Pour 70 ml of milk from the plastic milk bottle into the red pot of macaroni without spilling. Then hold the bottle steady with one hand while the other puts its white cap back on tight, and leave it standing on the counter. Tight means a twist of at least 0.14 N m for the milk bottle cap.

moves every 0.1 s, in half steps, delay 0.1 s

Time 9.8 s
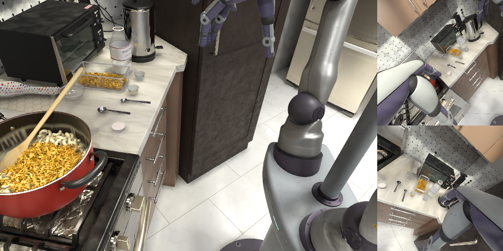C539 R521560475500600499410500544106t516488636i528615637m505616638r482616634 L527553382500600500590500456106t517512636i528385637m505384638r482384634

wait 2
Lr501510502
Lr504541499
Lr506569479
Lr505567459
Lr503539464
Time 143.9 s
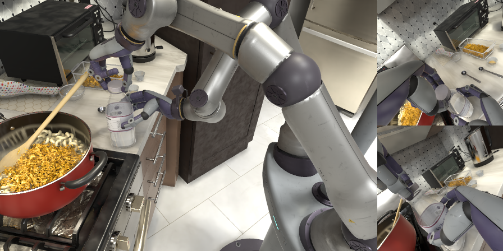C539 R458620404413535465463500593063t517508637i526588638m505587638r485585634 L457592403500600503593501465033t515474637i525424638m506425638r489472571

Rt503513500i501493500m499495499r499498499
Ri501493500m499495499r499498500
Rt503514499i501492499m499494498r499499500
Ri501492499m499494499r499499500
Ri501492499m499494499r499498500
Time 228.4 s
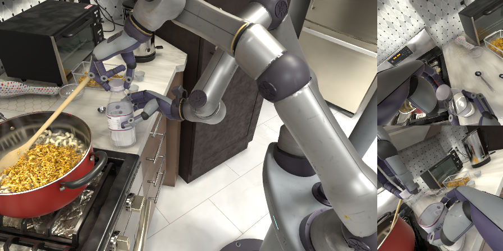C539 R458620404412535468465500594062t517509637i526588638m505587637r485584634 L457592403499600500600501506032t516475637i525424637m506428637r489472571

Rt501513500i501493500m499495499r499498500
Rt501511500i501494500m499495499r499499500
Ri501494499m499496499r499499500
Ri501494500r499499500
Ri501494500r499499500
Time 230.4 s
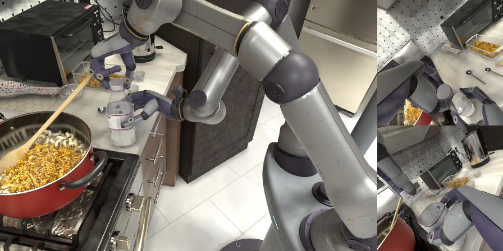C539 R458620404412535468466500594062t518509637i526588638m505587637r485584634 L457591403500600500598500482032t522475637i525423638m506429637r489472571

Ri501492499m499495499r499499500 Lt493479494
Rt499513499i501493499m499495499r499499500
Ri501493500m499495499r499499500
Rt499515499i501492500m499495499r499499500
Ri501492500m499495499r499499500
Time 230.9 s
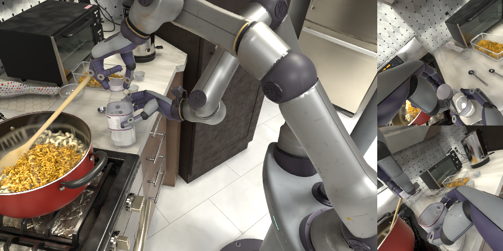C539 R458620404412535468466500594062t518509637i526588638m505587637r485584634 L457591403499600500599501485032t519474636i525423638m506428637r489472571

Ri501492499m499495499r499499500 Lt494480495
Rt499514499i501492499m499495499r499499500
Ri501493499m499495499r499499500
Ri501493499m499495499r499499500
Rt498513499i501493499m499495499r499499500
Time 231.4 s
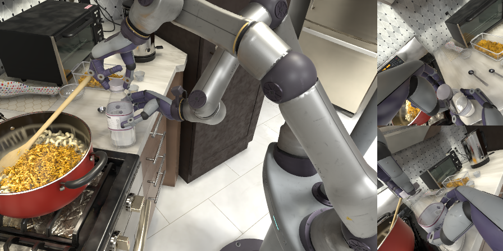C539 R458620404412535469467500594062t518509637i526588638m506587637r485584634 L457591403499600500599500485032t519475637i525423638m506428637r489472571

Ri501493499m499495499r499499500
Ri501493500m499496499r499499500
Ri501493500r499499500 Lt493480495
Ri501493500r499499500
Ri501493500m499496500r499499500
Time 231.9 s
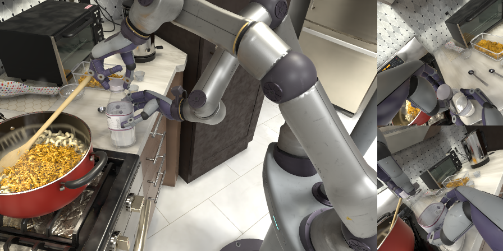C539 R458620404412535469467500594062t518509637i526588638m506586637r485584634 L457591403499600500599500486032t518475637i525423638m505428637r489472571

Ri501494500m499496500r499499500
Ri501494499r499499500
Rt498512499i501494499m499496499r499499500
Ri501494499m499496499r499499500
Ri501494500m499496499r499499500 Lt495488497i500507499m500504499
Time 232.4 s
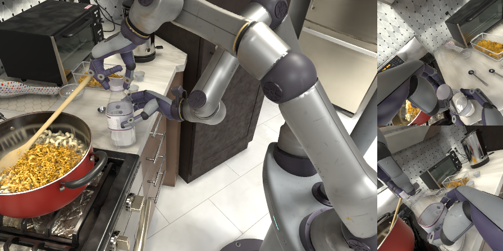C539 R458620404412535469467500594062t518508637i526588638m506586637r485584634 L457591403500600500599500486032t518475637i525423638m506428637r489472571

Ri501494500r499499500 Lt499498500i500501500m500501500
Rt498512500i501494500r499499500 Lt500501500i500499500m500499500
Ri501494500r499499500 Lt499501500i500499500m500498500
Rt499511500i501494500r499499500 Lt499501500i500498500m500498500
Rt499513499i501493499r499499500 Lt499502500i500498500m500497500
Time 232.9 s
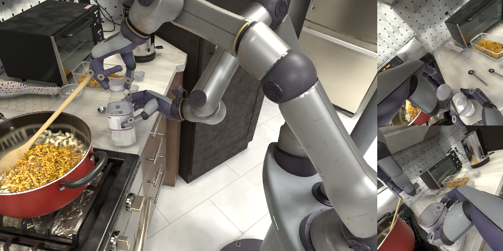C539 R458620404412535468466500594062t517508637i526588638m505587637r485584634 L457592403500600500599500485037t518477637i525421638m505426638r489472571

Rt499516499i501492499m499495499r499498500 Lt499505500i501494500m500491500r500500505
Ri501492499r499498500 Li500496500m500491500r500499510
Ri501492499m499495499r499498500 Lt499502500i500499500m500494500r500499510
Rt500515499i501493499m499495499r499498499 Li500501500r500498510
Rt500514499i501493499m499495499r499498499 Lt499499500r500498508
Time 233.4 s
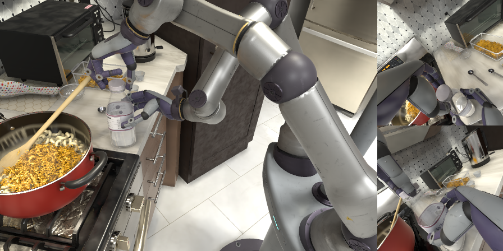C539 R458620404412535468466500594062t517509637i526587638m505587637r485584634 L457592403500600500599500485048t517481637i525417638m505417638r489471582

Rt500513499i501494499m499495499r499498500
Ri501494500r499499500 Lr500499503
Rt500512500i501495500m499496499r499499500
Rt500511500i501495500m499496499r499499500
Rt500510500i501495500r499499500
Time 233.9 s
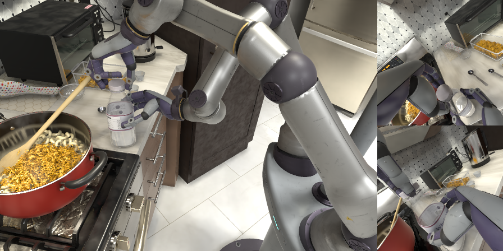C539 R458620404412535468466500594062t517508637i526588638m505587637r485584634 L457592403500600500599500485047t517480637i525417638m506417638r489470588

Rt500511500i501494500r499499500
Rt500514499i501493499m499495499r499499500 L500500500500504500500
Rt500515499i501493499m499495499r499498500 L498500500500516500500
Ri501493499m499495499r499498500 L498500500500528500500
Rt500514499i501493499m499495499r499498500 L498500500502532500500
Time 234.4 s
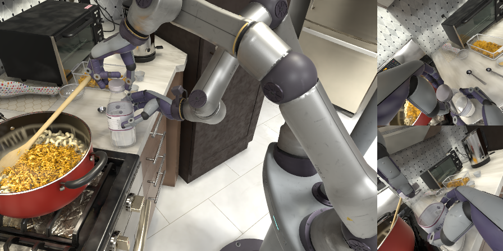C539 R458620404412535468466500594062t517508637i526588638m505587637r485584634 L457592403500600500596500473047t517480637i525417638m506417638r489470588

Rt500513500i501494500r499498500 L500500502502532500500
Rt500512500i501494500m499496499r499498500 L500500500500534500500
Rt500511500i501495500m499496499r499498500 L500500500500528500500
Ri501494500r499498499 L500500500500516498500
Rt500513499i501494499m499495499r499498499
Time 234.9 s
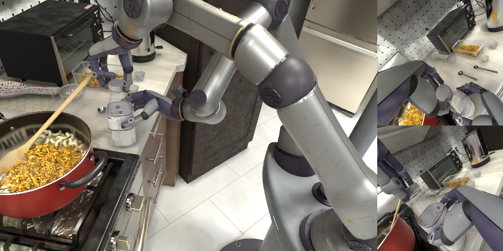C539 R458620404412535468466500594063t517508637i526588638m506587637r485584634 L457592403500600500586500450047t517480637i525417638m505417638r489470588

Rt500514499i501493499m499495499r499498500 L500500500500500500500
Ri501493499m499495499r499499500
Rt500513500i501494500r499499500
Rt500512500i501494500r499499500
Ri501494500m499496500r499499500
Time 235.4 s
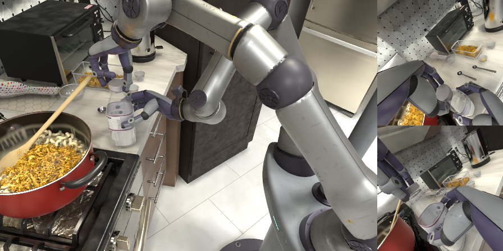C539 R458620404412535468466500594062t517508637i526588638m506587637r485584634 L457592403500600500586500449047t517480637i525417638m506417638r489470588

Ri501494500r499499500 Lt500497500i500503500m500502500
Ri501494499m499495499r499498500 Lt500494500i500505500m500505500
Ri501494500m499495499r499498500 Li500505500
Rt501512500i501494500m499495499r499498500 Lt500495500i500505500m500505500
Ri501494500m499496499r499498500 Lt500500499i500501500m500505500
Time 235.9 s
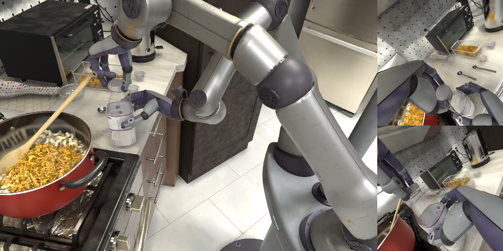C539 R458620404412535468466500594063t517508637i526588638m505587638r485584634 L457592403500600500586500450038t517476637i525421638m506422638r489470588

Ri501494499m499496499r499498499 Lm500505500
Ri501494499m499496499r499498499 Lm500505500
Rt501513499i501494499m499495499r499499500 Lt500499500i500502500m500499500
Rt501515499i501493499m499495499r499499500 Lt501490499i500506499m500503499r500500498
Rt501516499i501493499m499495499r499499500 Lt501482497i499509498m500506497r500502495
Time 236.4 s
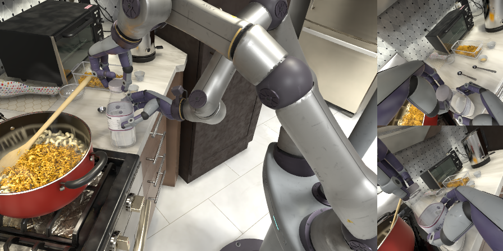C539 R458620404412535468466500594062t517508637i526588638m505587638r485584634 L457592404500600500586500450036t517476637i525422638m506425638r489469588

Rt501514500i501493500m499495499r499498500 Li499509498m500508497
Rt501513500i501494500m499495499r499499500 Lt501483496i499510497m500508497r500501495
Rt501512500i501494500m499496499r499499500 Li499510498r500501495
Ri501495499m499496499r499499500 Lr500501495
Ri501494499m499496499r499499500 Lr500501495
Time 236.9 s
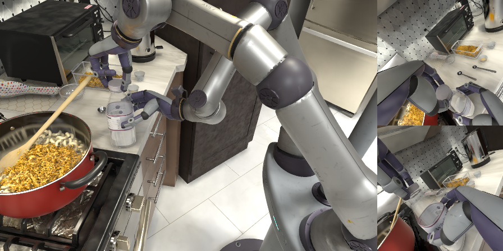C539 R458620404412535468466500594062t517508637i526588638m506587638r485584634 L457592403500600500586500450033t517474637i525422638m505426637r489472579

Rt500513499i501493499m499495499r499498500 Lr500501495
Rt500514500i501493500m499495499r499498500 Lr500501495
Ri501493500m499495499r499498500 Lr500500495
Ri501493500m499495499r499498500
Rt500516499i501492499m499494499r499498499
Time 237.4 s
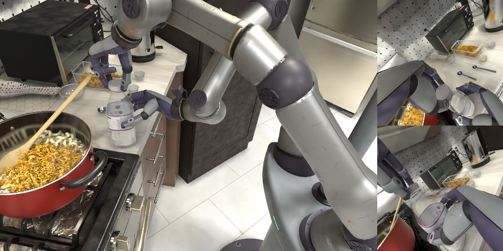C539 R458620404412535468466500594062t517508637i526588638m505587638r485584634 L457592403500600500586500450033t517474637i525422638m505426637r489473572

Rt501518499i500491499m499494499r499498499
Ri500491499m499494499r499498499
Ri501491499m499494499r499499500
Rt501517499i501492499m499494499r499499500
Rt500516499i501492499m499495499r499499500
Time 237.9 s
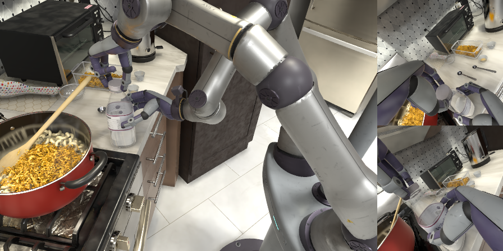C539 R458620404412535468466500594061t517509637i526587638m506586638r485584634 L457592403500600500586500450033t517474637i525422638m506426637r489472571

Rt500515499i501493499m499495499r499499500
Ri501493499m499495499r499499500
Rt501514499i501493499r499499500 L500502500500496500500
Rt501513499i501494500m499495499r499499500 L498502500500484500500
Ri501494500m499495499r499499500 L500504500500476500500
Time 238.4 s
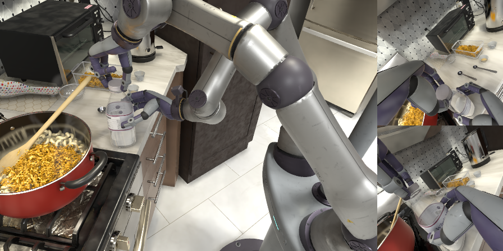C539 R458620404412535468466500594062t517509637i526588638m505587638r485584634 L457592403500600500589500454033t516474636i525423638m505426637r489472571

Rt501511500i501494500m499496499r499499500 L500504500500474500500
Ri501494500m499496499r499499500 L500504500500472500500t503482496i499511497m500509497r500500499
Rt501510500i501495500m499496499r499499500 L500504500500472500500t505479495i499512497m500511496
Rt501511500i501495499m499496499r499499500 L500504500500474500500t507476494i499512497m500512496
Rt502512500i501494499m499495499r499499500 L500504500500480498500t509476494
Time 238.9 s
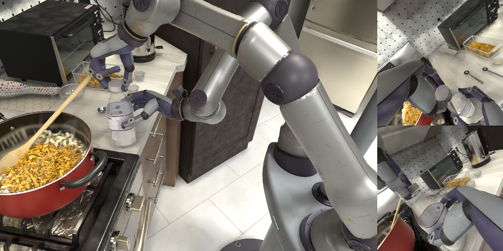C539 R458620404412535467465500594063t516508637i526588638m505587638r485585634 L457592404499600501597501477032t511474636i525425638m506426637r489472571

Rt502513500i501493499m499495499r499498500 L500504498498486498500t510476494
R500500500500500500500i501494500m499494499r499498500 L500500500500504500500t511476494
Ri501494499m499494498r499498500
Ri501493499m499494498r499498499
hold
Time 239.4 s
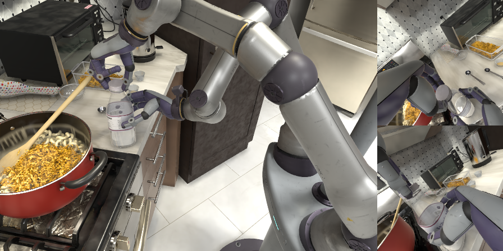C539 R458620405412535467465500594062t517509637i526588638m505587638r485585634 L457592404500600501597500477032t513474636i525424638m505427637r489472571

Ri501493500m499494499r499498500 Lt510476494
Rt502515499i501492499r499499500
Ri500492499m499494499r499498500
Ri500492499m499493498r499498500 Lt511476493
Rt502513499i501492499m499493498r499498500
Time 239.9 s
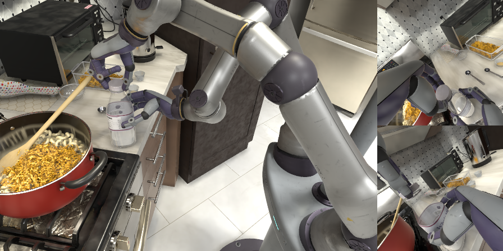C539 R458620404412535467465500594061t517510637i526588638m506587638r485585634 L457592404500600501597500477032t514474636i525424638m505427637r489472571

Rt502512500i501493500m499494499r499498500
Rt502510500i501494500m499494499r499498500
Rt502509500i501495500m499495499r499498500
Rt502508500i501494500m499495499r499498499
Ri501494499m499495499r499498499
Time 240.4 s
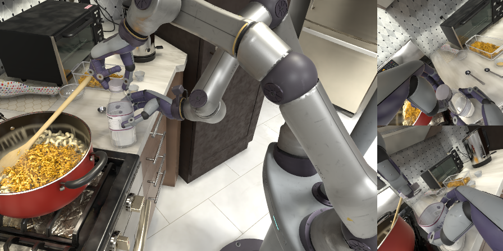C539 R458620405412535467465500593062t517509637i526588638m506588638r485585634 L457592404500600501597500477032t515474636i525424638m506427637r489472571

Ri501494499m499495499r499498500
Rt502510500i501494499m499494499r499499500
Rt502511500i501493500r499499500
Ri501493499m499494498r499498500
Ri501493499m499494498r499498500
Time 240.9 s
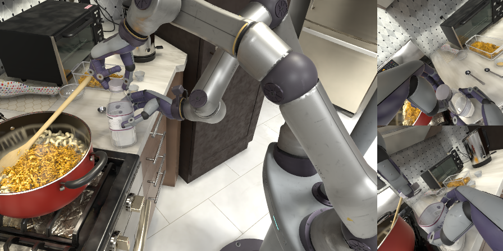C539 R458620405412535467465500594062t517509637i526588638m505588638r485586634 L457592404500600501597500477032t515474636i525424638m506427637r489472571

Ri501493499m499494498r499498500
Rt502512500i501493500m499494499r499498500 Lt510476494i499513497
Rt502513500i500492500m499494499r499498500
Ri500492499r499498499
Ri500492499m499493498r499497499
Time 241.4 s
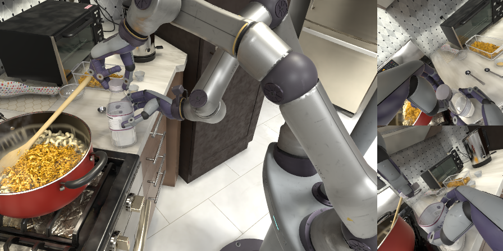C539 R458620405412535467465500593062t517509637i526588638m505588638r485586634 L457592404500600501597500477032t516474637i525423638m506427637r489472571

Ri500492499m499493498r499498500
hold
hold
hold
hold
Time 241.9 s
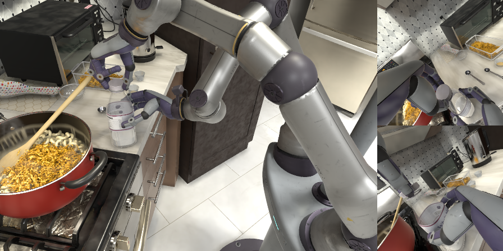C539 R458620405412535467465500593062t517509637i526588638m505587638r485585634 L457592404500600501597500477032t516474637i525423638m506427637r489472571

Ri501493499r499498499
Ri501493499r499498499
Ri501493499r499498500
Ri501492500m499494499r499498500
Ri501492500m499494499r499498500
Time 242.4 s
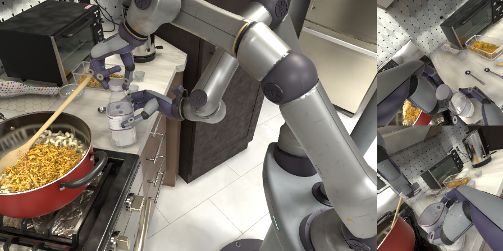C539 R458620405412535467464500593062t517510637i526588638m505587638r485585634 L457592404500600501597500477032t516474637i525423638m506427637r489472571

Ri501492499r499498500
Ri501492499m499494498r499498500
Ri501493499m499494498r499498500
hold
Ri501493499m499494499r499498500 Lt510472491i498516495m500512495
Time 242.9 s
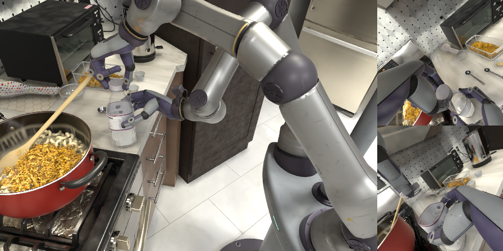C539 R458620405412535467465500593062t517510637i526588638m506588637r485585634 L457592404500600501597500477032t516474637i525423638m506427637r489472571

Ri501492499m499493499r499498500 L498502500500506502500t511470490i498517495m500513494
L498502500500516502500t511469489m500514494
Ri500492499r499497499 L500500500500520500500
L500500502500518500500t508469490i498518495m500513495
L500500500500510500500
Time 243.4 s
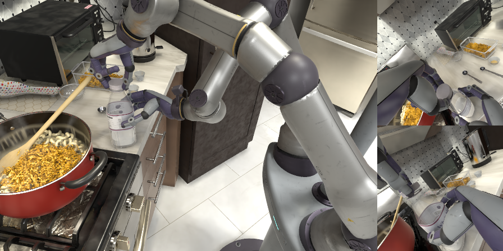C539 R458620405412535467465500594062t518510637i526588638m505587638r485585634 L457592404499600501593501464031t521473637i525423638m505428637r489472571

Ri501492499r499499500
Ri501492499r499499500 Lt504470490m500512495
Ri501492499r499499500
Ri501493499r499499500
Ri501493500m499494499r499499500
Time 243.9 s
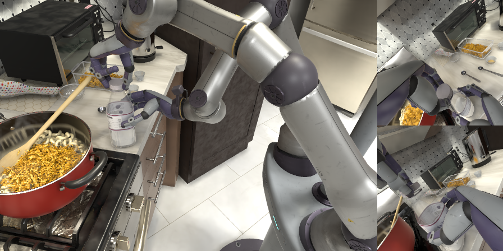C539 R458620405412535467465500594062t518510637i526588638m506587638r485585634 L457592403500600501593501462031t520473637i525423638m505428637r489472571

Ri501493500m499494499r499499500 Lt503470490
Rt500512499i501492499r499498500
Ri501492499m499494498r499498500 L498502502500500500500
Ri501492499m499494498r499498500 L498502502500506500500
Rt500511500i501493500m499494499r499498500 L500502500500512500500t502470490
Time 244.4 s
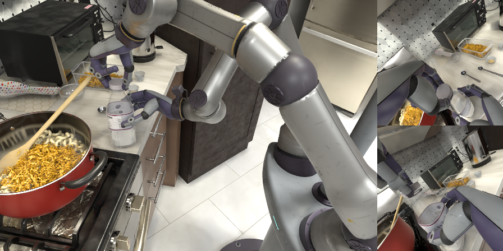C539 R458620405412535467465500594062t518510637i526588638m506587637r485585634 L457592404500600501592501461031t520473637i525423638m505429637r489472571

Rt500510500i501493500m499494499r499498500 L500502500500510500500
Ri501493500m499494499r499498500
Ri501493499m499494499r499498500 L500502500500502500500
Rt499512499i501492499m499494499r499498500 Lt500470490m500511496
Rt499513499i501492499m499494499r499498500
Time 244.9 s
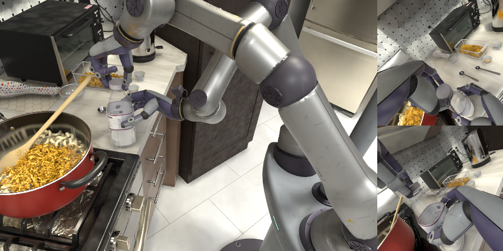C539 R458620405412535468465500594062t518509637i526588638m505587638r485585634 L457592404500600501590501456031t521473637i525423638m506429637r489472571

Ri501492499r499498500
Ri501493500m499494499r499498500
Rt499511500i501493500m499494499r499498500
Rt499510500i501494500m499495499r499498500 Lt499470490
Ri501494499m499495499r499498499 L500504502
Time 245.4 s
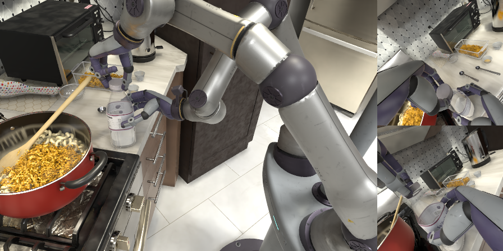C539 R458620405412535468465500594062t518509637i526588638m506587638r485584634 L457592404500600501590501456031t519473637i525423638m506428637r489472571

Ri501494499m499495499r499498499 L500510502
Rt499512499i501493499m499494499r499498500 L500516502
Rt499514499i501492499r499499500 L500520502
Ri501491499r499499500 L500522502
Ri501492499r499498500 L500524502
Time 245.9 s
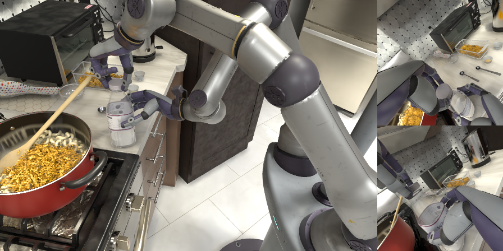C539 R458620405412535468466500594062t518509637i526588638m506587638r485585634 L457592403499600501590502456031t519473636i525423638m506428637r489472571

Rt499513500i501493500m499494499r499498500 L500526502500500498500t501470490i499518495m500513494
Rt499512500i501493500m499494499r499498500 L500528504500496498500
Rt499511500i501494500m499495499r499498500
Rt499512499i501493499m499494499r499498500 L500528504498504496500
Rt499515499i501491499r499498500 L500528504498508496500
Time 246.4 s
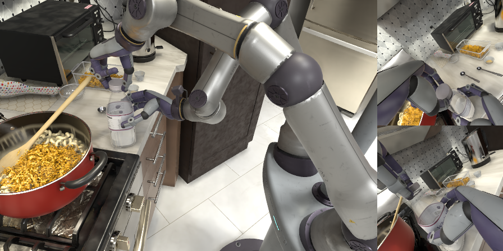C539 R458620405412535468465500594062t517509637i526588638m506587638r485585634 L457592403498600502590502457031t519474636i525423638m506429636r489472571

Rt499517499i500491499m499493499r499497499 L500528504498508498500
Rt499516498i501491499m499493498r499497499 L500530504498506498500
Rt499515499i501492499m499494498r499498500
Rt499513499i501492499r499499500
Rt499511499i501494499m499495499r499499500
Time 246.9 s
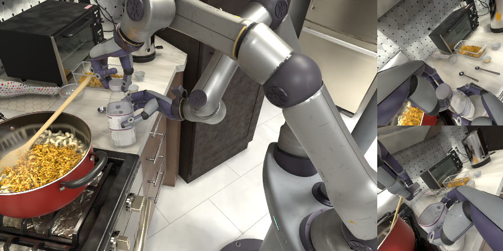C539 R458620405412535468466500594061t517510637i526587638m505587637r485584634 L457592403498600502589503454031t519474636i525423638m506429636r489472571

Rt499510500i501495500r499499500
Rt499509500i501495500r499499500
Ri501495500m499496500r499499500
Rt499511499i501494499m499495499r499499500
Rt499514499i500492499m499494499r499498500
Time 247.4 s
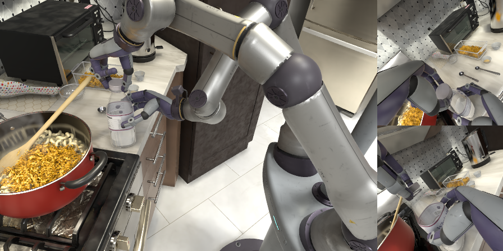C539 R458620405412535468466500594062t517509637i526588638m505587638r485585634 L457593403498600502589503454031t519474636i525423638m505429636r489472571

Rt499515499i500492499r499498500
Rt499514499i500492499r499498500
Ri501493500m499494499r499498500
Rt499512500i501493500m499494499r499498500
Rt499511500i501494500m499495499r499498500
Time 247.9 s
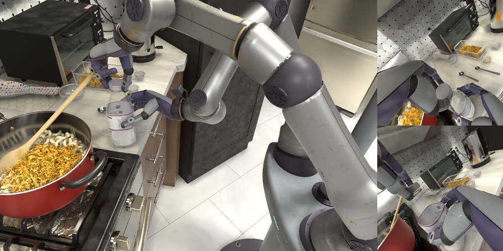C539 R458620405412535468466500594062t517509637i526588638m505587638r485584634 L457593403498600502589503454031t519474636i525423638m505429636r489472571

Rt499510500i501494500m499495499r499498500
Rt499512499i501494499m499495499r499498500 L500528504
Rt499514499i501492499m499494499r499498499 L500526504496510496500
Rt499515499i500491499m499494499r499497499 L500522504496518496500
Ri501492499m499494499r499498500 L500520504498522498500
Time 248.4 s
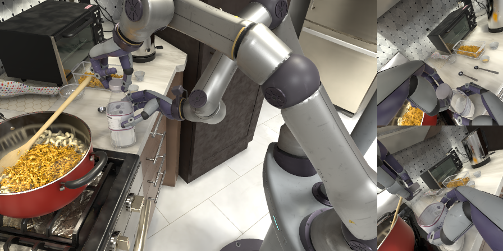C539 R458620405412535468466500594062t517509637i526588638m506587638r485584634 L457592403499600501586502449031t521474636i525423638m505429636r489472571

Rt499514499i501493499r499499500 L500520504498524498500
Rt499513499i501493499r499499500 L500520504498520498500
Rt499512499i501493500m499495499r499498500 L500518504498516498500
Rt499511499i501494500m499495499r499499500 L500518502498512498500
Rt499510500i501494500m499495499r499499500 L500518504498510498500
